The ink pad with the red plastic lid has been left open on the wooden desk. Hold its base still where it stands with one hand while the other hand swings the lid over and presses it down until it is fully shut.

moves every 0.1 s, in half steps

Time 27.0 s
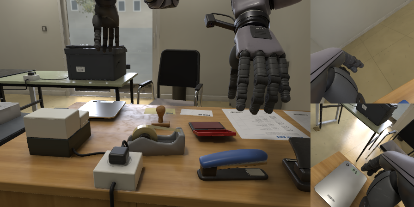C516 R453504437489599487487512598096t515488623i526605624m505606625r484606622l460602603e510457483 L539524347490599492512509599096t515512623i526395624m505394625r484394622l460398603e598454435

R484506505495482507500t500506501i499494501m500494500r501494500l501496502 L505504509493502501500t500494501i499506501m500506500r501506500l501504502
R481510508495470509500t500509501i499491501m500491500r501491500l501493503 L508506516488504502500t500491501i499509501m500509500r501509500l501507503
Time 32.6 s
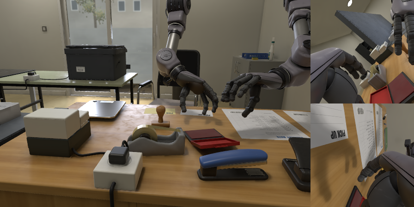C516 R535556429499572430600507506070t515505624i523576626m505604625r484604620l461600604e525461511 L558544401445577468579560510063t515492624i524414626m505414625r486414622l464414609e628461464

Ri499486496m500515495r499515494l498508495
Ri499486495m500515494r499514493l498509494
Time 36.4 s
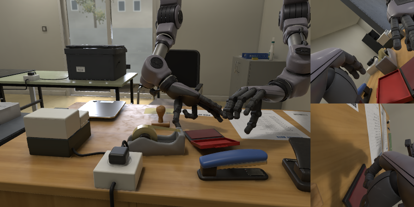C516 R528563410511577437597506524072t515505624i521536569m505647608r480645597l455623584e514476493 L555550385451578461578559521063t515492624i524414626m505414625r486414622l464414609e627478465

Ri500503497
Ri500503497
R499504498
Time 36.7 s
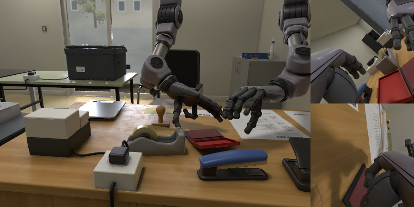C516 R528563410511577437597506524073t515505624i521539566m505647608r480645597l455623584e514476493 L555550385451578461578559520063t515492624i524414626m505414625r486414622l464414609e627478465

R499510498i500503497
R499512498
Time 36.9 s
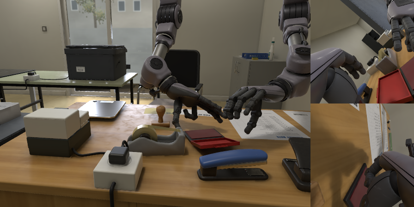C516 R528564409511577437597506524074t515505624i522541564m505647608r480645597l455623584e514476492 L555550385451578461578559520063t515492624i524414626m505414625r486414622l464414609e627478465

R500512500i500501499
R499512498
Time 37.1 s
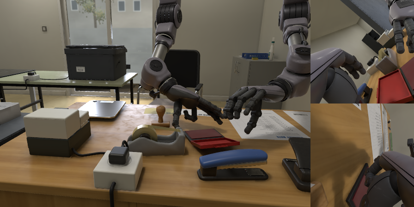C516 R528565409511577437597506524075t515505624i522542563m505647608r480645597l455623584e513476491 L555550385451578461578559520063t515492624i524414626m505414625r486414622l464414609e627478465

R500510497
R500510497
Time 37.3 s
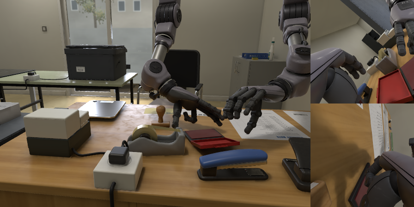C516 R528566409511577437597506524074t515505624i522542563m505647608r480645597l455623584e513475489 L555550385451578461578559520063t515492624i524414626m505414625r486414622l464414609e627478465

R502512499
R502512499
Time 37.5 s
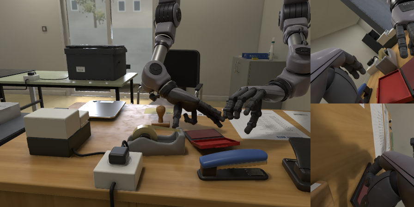C516 R528567409511577437597506524075t514504624i522542563m505647608r480645597l455623584e512475488 L555550385451578461578559520063t515492624i524414626m505414625r486414622l464414609e627478465

R500498500
Rt503501501
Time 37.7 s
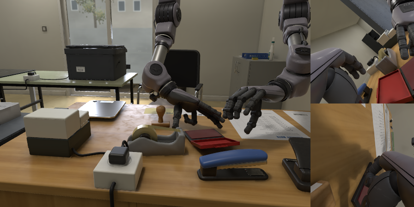C516 R528567409510577437597507524075t514504624i522542563m505647608r480645597l455623584e512475488 L555550385451578461578559520063t515492624i524414626m505414625r486414622l464414609e627478465

hold
hold
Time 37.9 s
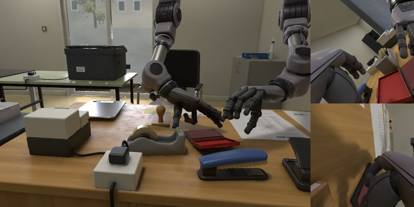C516 R528567409510577437597506524075t514505624i522542563m505647608r480645597l455623584e512475488 L555550385451578461578559520063t515492624i524414626m505414625r486414622l464414609e627478465

hold
hold
R508500501499500498500
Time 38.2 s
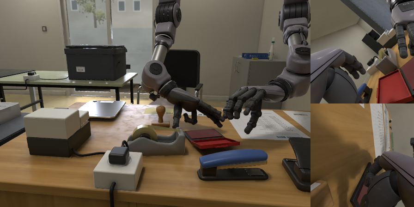C516 R528567409511577437597506524075t514504624i522542563m505647608r480645597l455623584e512475488 L555550385451578461578559520063t515492624i524414626m505414625r486414622l464414609e627478465

R514502501
R515502503
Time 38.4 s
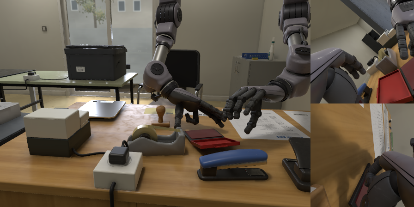C516 R530567409511576436597506524075t514504624i522542563m505647608r480645597l455623584e513475488 L555550385451578461578559520063t515492624i524414626m505414625r486414622l464414609e627478465

R511500504
R507500502
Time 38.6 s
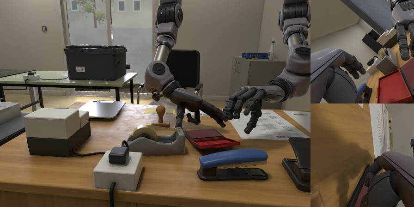C516 R531567409511576436597506524075t514504624i522542563m505647608r480645597l455623584e514476489 L555550385451578461578559520063t515492624i524414626m505414625r486414622l464414609e627478465

hold
hold
Rm500491507
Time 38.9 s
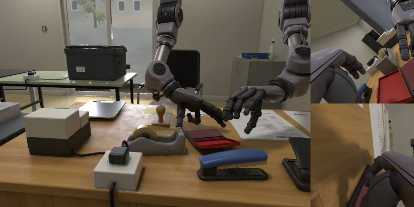C516 R531567409511576436597506524075t514504624i522542563m505647608r480645597l455623584e514476489 L555550385451578461578559520063t515492624i524414626m505414625r486414622l464414609e627478465

Rm500486510
Rm500486510
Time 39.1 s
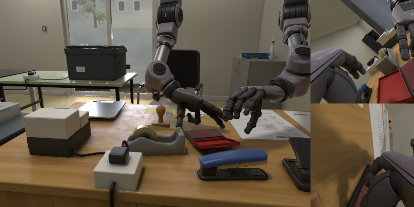C516 R531567409511576436597506524072t514504624i522542563m505639614r480645597l455623584e514476489 L555550385451578461578559520063t515492624i524414626m505414625r486414622l464414609e627478465

Rm500486508
Rm500490505
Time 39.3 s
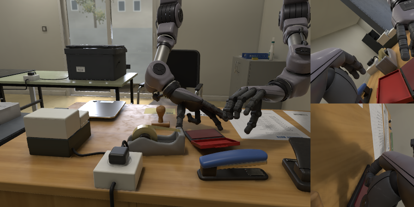C516 R531567409511576436597506524068t514504624i522542563m505631619r480645597l455623584e514476489 L555550385451578461578559520063t515492624i524414626m505414625r486414622l464414609e627478465

Rm500492503
Rm500494502
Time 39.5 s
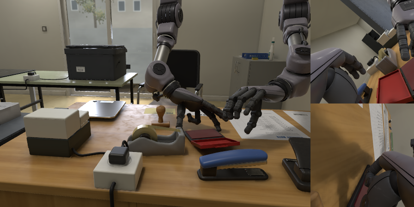C516 R531567409511576437597506524065t514503624i522542563m505625621r480645597l455623584e514476489 L555550385451578461578559520063t515492624i524414626m505414625r486414622l464414609e627478465

Rm500493502
Rm500491502
